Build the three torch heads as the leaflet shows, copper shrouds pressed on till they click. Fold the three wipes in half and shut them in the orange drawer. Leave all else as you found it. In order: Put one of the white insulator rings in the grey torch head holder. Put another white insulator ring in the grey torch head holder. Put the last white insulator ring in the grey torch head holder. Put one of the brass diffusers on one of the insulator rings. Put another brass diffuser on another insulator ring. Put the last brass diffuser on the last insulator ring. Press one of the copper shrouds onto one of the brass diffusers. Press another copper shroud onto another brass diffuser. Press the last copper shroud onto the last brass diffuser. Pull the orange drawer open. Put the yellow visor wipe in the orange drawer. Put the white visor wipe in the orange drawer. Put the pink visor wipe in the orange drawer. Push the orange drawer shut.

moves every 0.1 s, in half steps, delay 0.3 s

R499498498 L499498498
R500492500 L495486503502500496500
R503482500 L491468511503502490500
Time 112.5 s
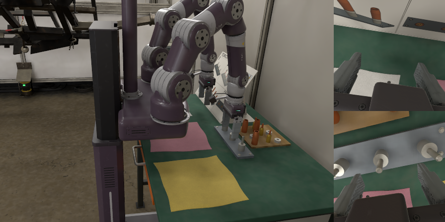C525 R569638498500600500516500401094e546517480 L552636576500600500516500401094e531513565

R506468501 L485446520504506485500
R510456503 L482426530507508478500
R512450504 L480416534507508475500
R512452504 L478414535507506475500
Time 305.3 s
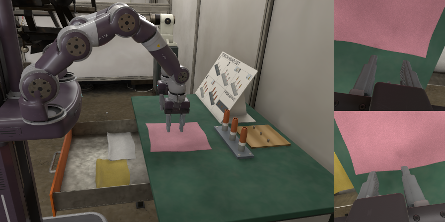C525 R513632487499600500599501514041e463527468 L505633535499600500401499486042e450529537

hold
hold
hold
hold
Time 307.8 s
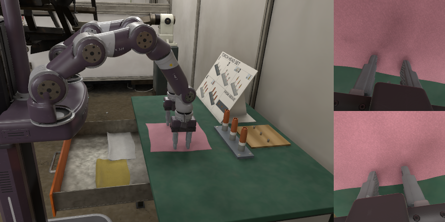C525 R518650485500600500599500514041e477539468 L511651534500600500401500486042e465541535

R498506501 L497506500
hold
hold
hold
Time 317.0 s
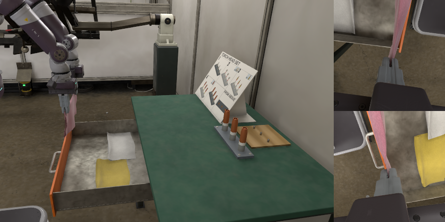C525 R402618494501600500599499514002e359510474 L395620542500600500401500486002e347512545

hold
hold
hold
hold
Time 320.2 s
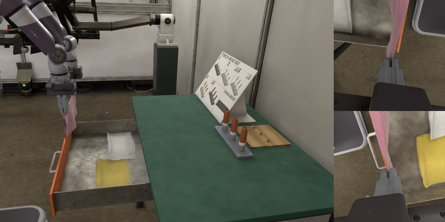C525 R401620494500600500599500515002e359511474 L394622542499600500401499486002e346513545

R501556494500496500500 L493554493500494497500
R502554496500496500500 L493554493499496498500
R500554497 L497556495
R499554498 L499554498
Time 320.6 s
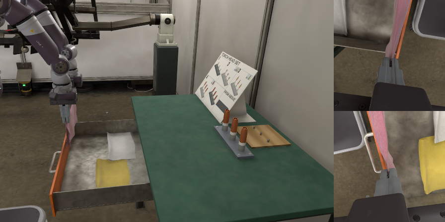C525 R402631493500600500598500518002e365517476 L393632541500600500402500482002e351518544

R498548501 L500548500
R498540501 L498540501
R500532500 L501532502
R506526501 L506526501
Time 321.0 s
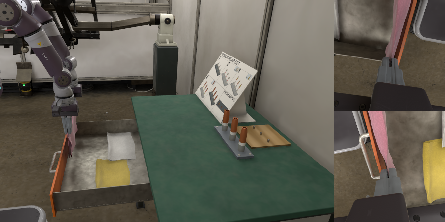C525 R403643493499600500598501520002e371526478 L392644540500600500402500481002e357526543

R511524502 L511524502
R514524502 L514524502
R517524503 L518524505
R520524503 L521522505
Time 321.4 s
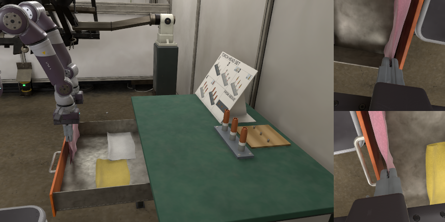C525 R404651493499600500598501520002e374532480 L393652541500600500402500481002e361532543

R522524504 L522524504
R525524504 L525526504
R528526505 L526526506
R529526507 L529526507
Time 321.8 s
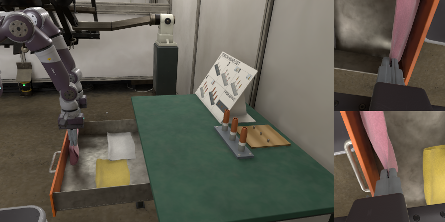C525 R408656494499600500598501520002e378537481 L397657541500600500402500481002e364538544

R529526507 L529526507
R528526505 L529526507
R528526505 L526524506
R529526507 L528524505
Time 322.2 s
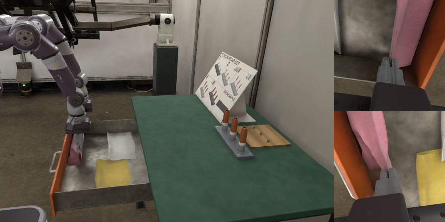C525 R413662495499600500598501520002e381544481 L403663543500600500402500481002e368545545

R528526505 L526526506
R525524504 L526524506
R522520504 L523522506
R520518503 L521520505
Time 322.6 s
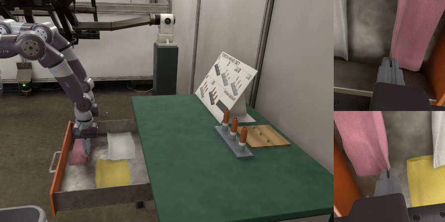C525 R420668496499600500598501520002e384553482 L409669544500600500402500481002e371553546

R518514505 L517514503
R514512502 L512510504
hold
hold
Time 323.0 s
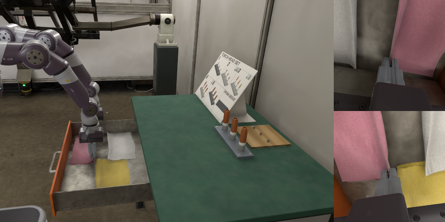C525 R425673497499600500598501520002e386560482 L415674545500600500402500481002e373561547

L497498500
hold
R500498500500500500512 L500498500500498500512
R503498500 L503498500
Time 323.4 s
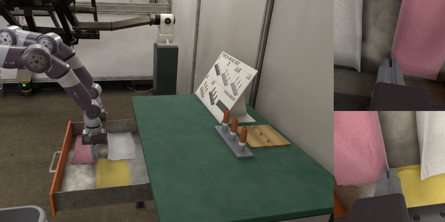C525 R427675497500600500598500520002e387563482 L417676545500600499402500481002e373563547

R506498501500500500509 L504498502500500500509
R510498503 L508498501
R514498502 L514498502
R517496503 L518496505
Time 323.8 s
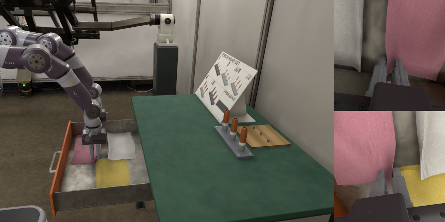C525 R427675498500600500598500520014e387563482 L417676545500600499402500480014e373563547

R520494503 L521494505
R520488503 L520488503502500499500
R517484503499500498503 L515482504502500499503
R512472504 L512472504
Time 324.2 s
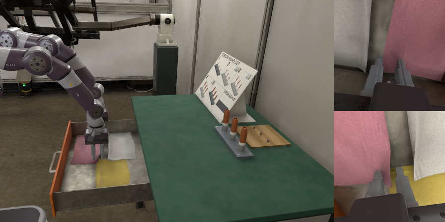C525 R431675498499600500598501520023e388565481 L420676546500600499402500480024e374565547

R505462504500500500507 L506462501500500500507
R496448501 L494450499
R485438496500500500504 L485438496500500500504
R475430493 L474430494
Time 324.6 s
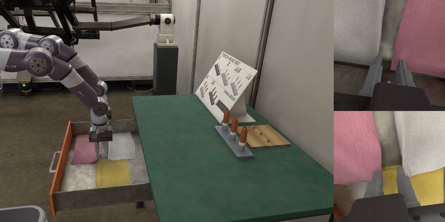C525 R434672499500600499598500520026e388565481 L424672547500600500402500480027e374565548

R468426493 L468426493
R464432494 L465432492
R467442494 L468442493
R478466496 L478464496
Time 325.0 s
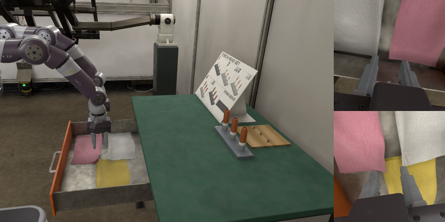C525 R432659498500600500598500520037e386553481 L422660546501600500402501480038e372553547

R492486499
hold
hold
hold
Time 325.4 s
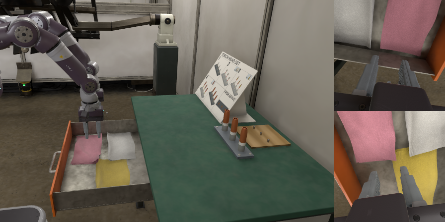C525 R426648497501600500598499520037e381540480 L416649545501600500402501480038e367541546

hold
hold
R497498500
hold
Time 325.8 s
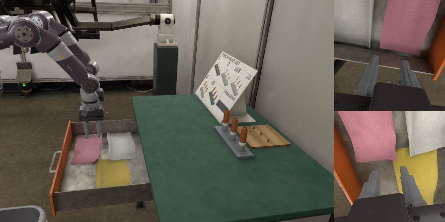C525 R426648497500600500598500520037e381540480 L416649545500600500402500480038e367541546

R497498500
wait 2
R477498492 L487494502500500500503
R452498484 L473490504500500500505
R428498477 L460486506
R413496470502500499497 L452484509
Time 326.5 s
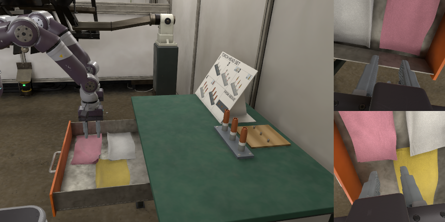C525 R426648497500600500598500520037e381540480 L416649545500600500402500480038e367541546

R407498468 L451482510
R404500467 L448482510500500500505
R409508468499500498500 L450484508
R417516468499500496500 L451484510500500503503
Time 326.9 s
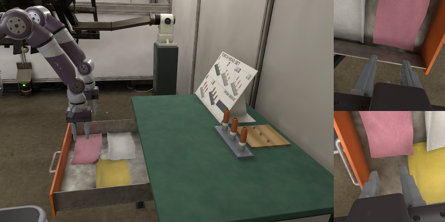C525 R413648493501600500598499520034e376533478 L409647547501600500402500480043e364535547

R433526471501498494500 L457486508
R452530477501498492500 L466488507500500500500
R463534482502500489500 L469490505500500500503
R475532488504500488500 L469490505
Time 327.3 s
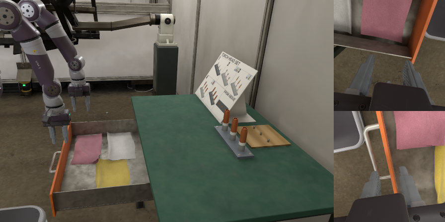C525 R394650486503600500598497520034e370527476 L398643549500600500402500480051e359528549

R481534491502500486500 L471490503
R488536494502500486500 L476490504
R491536494501500484500e439552479 L477492506e496494501
R492530496501500487500e454542486 L481494504e498494501
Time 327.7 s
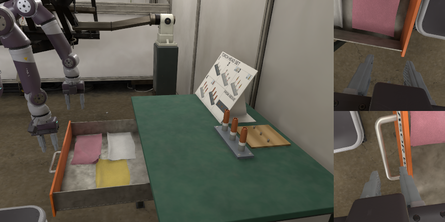C525 R387657482510599503597489520034e363532473 L392641550500600500402500480054e355524550

R494516499501502492500e478522493 L488496501e497492500
L496496501e499496498
R496500498500500500500 Le500498500
hold
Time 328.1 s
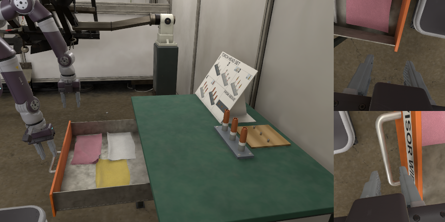C525 R386663481520598504596480520034e351543469 L388640551500600500402500480054e353521550

R497498500e508496504
Re511496505
Le499502498
Re507498503
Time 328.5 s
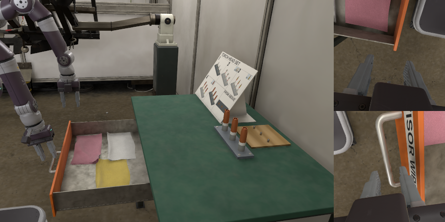C525 R385665481522598505596478520034e350543469 L387639551500600500402500480054e353521550

Re507498503
Re513496505 Le501498502
R500506497499500496500e511504505 L493498500500500500503
R506528498502500482500e506528505 L475492506
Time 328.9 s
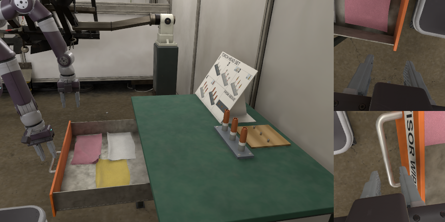C525 R385665481521598504596478520034e352543470 L387640551500600500402500480054e353521550

R508544504507500471500e499550508 L455486509e484494501
R508542511509500464500e500556514 L448482510e473474507
R509532509508500465500 L451482507500500500503
R508524504505500472500 L461488508
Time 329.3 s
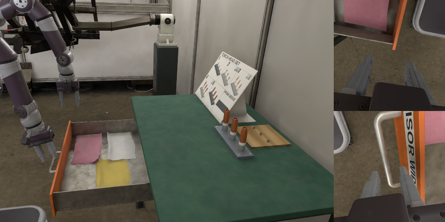C525 R386667480526596504594473520034e354545471 L385639552500600500402500480057e351520550

R506514501503500480500 L475492506
R500508500500500490500 L487496502
hold
hold
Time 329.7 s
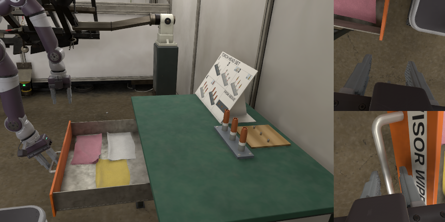C525 R388675482547588509586452518034e354555474 L376636554500600500402500480060e346515552

R499498498
hold
R499498498500500500496
hold
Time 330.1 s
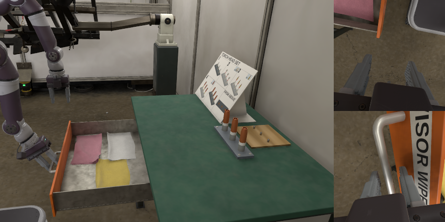C525 R388676482551586509584448517034e354558475 L374635554500600500402500480060e345514552

R499498498500500500496
R500498500500500500496
R498498501500500500496
R497500500500500500496
R497500500500500500496
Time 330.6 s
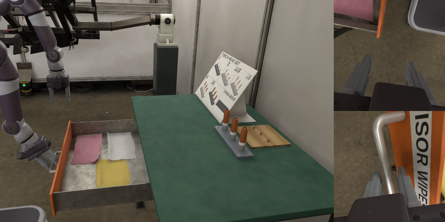C525 R388676482551586509584449517029e354558474 L374636554500600500402500480060e345514552

R499498498500500500496
R500498500500500500496
R500498500500500500496
R497498500500500500496
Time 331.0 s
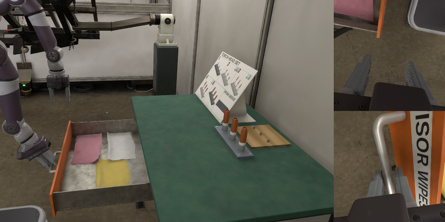C525 R388676482550586509584449517021e354558474 L374636554500600500402500480060e345514552

R497498500502500499496
R500498500502500499497
R500498500500502500497
hold
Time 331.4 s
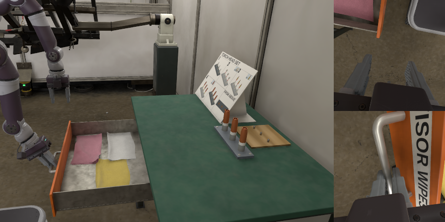C525 R388676482550586509584449517013e354557474 L374636554500600500402500480060e345514552

hold
R504498502502502499500
R511498505
R521498505
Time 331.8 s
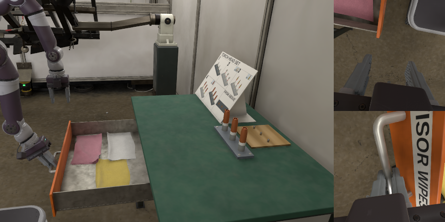C525 R388676482550586509584449518012e354558475 L374636554500600500402500480060e345514552

R530498508
R539498510e505504494 Le502500499
R546498509e503506490 Le503500498
R551498510503502498500e505508489 Le504500499
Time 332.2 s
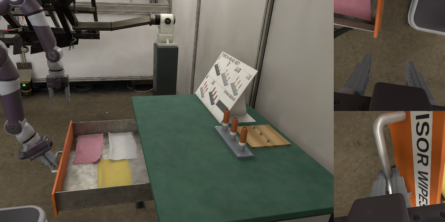C525 R390676483550586509584449518012e355558474 L374635554500600500402500480060e345514552

R554496511e508510490 Le504500499
R559496510e517508496
R559496510
R556494510
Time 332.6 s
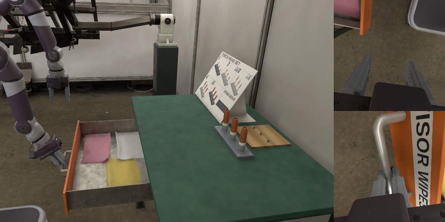C525 R400676485550586510584449518012e356559473 L374635554500600500402500480060e346514552

R556494510
R556494510502502496500
R556494510503502493500
R556494510504502492500
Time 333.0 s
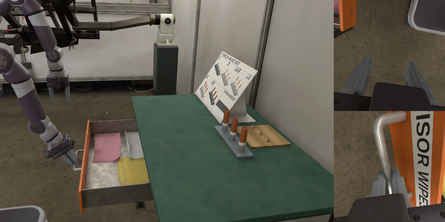C525 R412676487550586510584449518012e361561472 L374635554500600500402500480060e345514552

R556492510503502490500
R556492510503504490500
R556492510503504490500
R555492508503502490500
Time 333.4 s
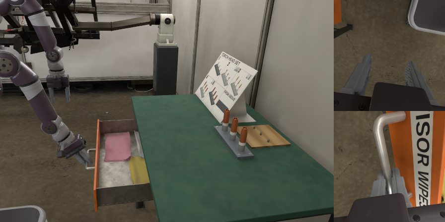C525 R424676490553584511582446518012e365565473 L374635554500600500402500480060e345514552

R553492509503502490500
R555492508503504490500
R555492508503504490500
R555492508501502492500
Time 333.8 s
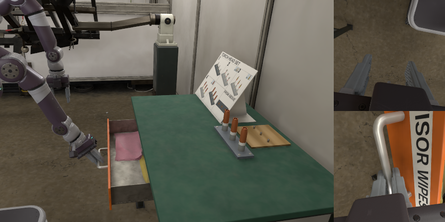C525 R436676492558581512579441517012e369569473 L374635554500600500402500480060e345514552

R555492508503502490500
R556492510503504490500
R555492508503504490500
R549492507503502493500
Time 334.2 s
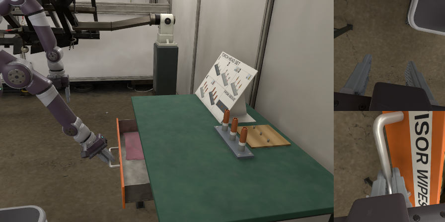C525 R448676494562577513576437516012e373574474 L374635554500600500402500480060e345514552

R543492506503502493500
R538492505503502493500
R532490504503502493500
R526492502503502493500e493528497 Le504502499
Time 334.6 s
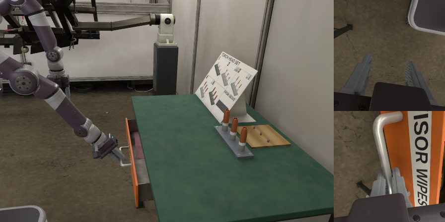C525 R459676497566574513573433516012e378580474 L374636554500600500402500480060e345514552

R520492501e492524496 Le504500499
R510492500e497512500
hold
hold
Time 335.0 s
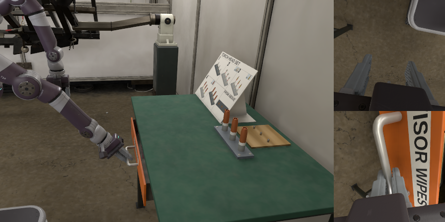C525 R465676498568572514570430515012e379585474 L374635554500600500402500480060e345514552

hold
R503492498
R506492498502504496500
R512490499
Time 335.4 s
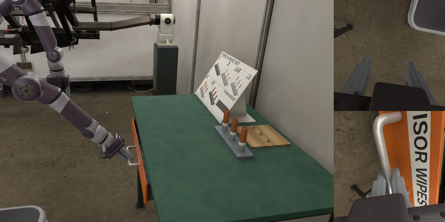C525 R466676498568572514570430515012e379586474 L374635554500600500402500480060e346514552

R514490500
R514490500
R513490501502504496500
R513490501
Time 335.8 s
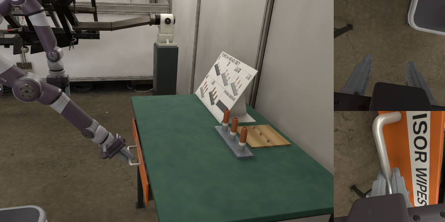C525 R467676498569571514570430514012e379587474 L374635554500600500402500480060e346514552

R513490501
R512490499
R509490499
R509490499502502496500
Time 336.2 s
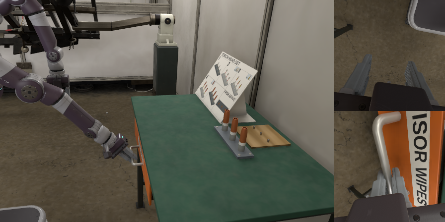C525 R470676499570570514569429514012e381588475 L374636554500600500402500480060e346514552

R506490498
R504490499
R506490498
R509490499
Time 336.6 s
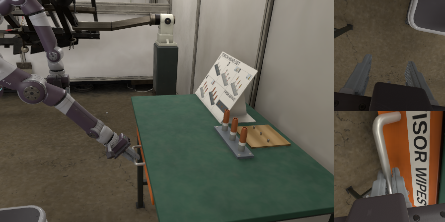C525 R472676499570570514568428514012e382589475 L374636554500600500402500480060e345514552

R509490499
R499500498500500500500
hold
hold
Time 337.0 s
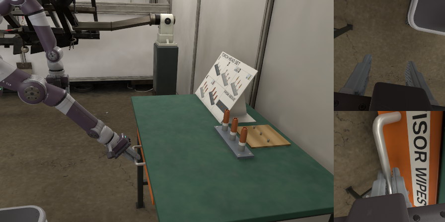C525 R473676499570570514568428514012e383589475 L374635554500600500402500480060e346514552

hold
hold
hold
R499498498500500500518
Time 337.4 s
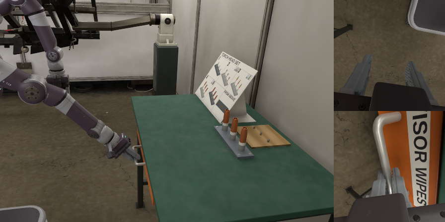C525 R473676499570570514568428515012e383589475 L374635554500600500402500480060e346514552

hold
R494502499
hold
R492496499
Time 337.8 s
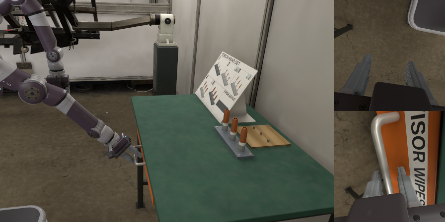C525 R473675499570570514568428515030e383589475 L374636554500600500402500480060e346514552

R480484497
R467470494500500500504
R449454487500500503500
R433450481499500508509
